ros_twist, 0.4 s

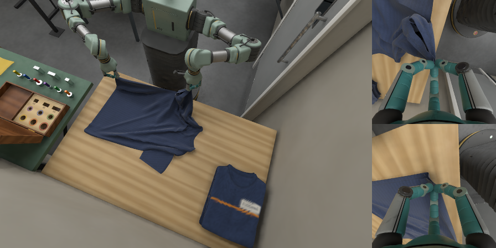R 481 -192 903, 1 0 -100, -71 71 -1, 0, tips 0 -10 145, 6 4 143, -5 3 143. L 418 293 980, 0 0 -100, -71 -70 0, 0, tips 0 10 145, 6 -4 143, -5 -3 143. Base. Camera 922 414 1822, -32 -8 -94, -36 93 4

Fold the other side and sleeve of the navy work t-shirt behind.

right_twist: {linear: {x: -0.081, y: -0.001, z: -0.048}, angular: {x: 0.01, y: 0.01, z: 0.00}}
right_gripper: {position: 0.000}
right_thumb: {thumb_x: 0.000, thumb_y: 0.000, thumb_z: 0.000}
right_index: {index_x: 0.000, index_y: 0.000, index_z: 0.000}
right_middle: {middle_x: 0.000, middle_y: 0.000, middle_z: 0.000}
left_twist: {linear: {x: -0.101, y: 0.024, z: -0.072}, angular: {x: 0.00, y: 0.00, z: 0.00}}
left_gripper: {position: 0.001}
left_thumb: {thumb_x: 0.000, thumb_y: 0.000, thumb_z: 0.000}
left_index: {index_x: 0.000, index_y: 0.000, index_z: 0.000}
left_middle: {middle_x: 0.000, middle_y: 0.000, middle_z: 0.000}
cmd_vel: {linear: {x: 0.000, y: 0.000}, angular: {z: 0.000}}
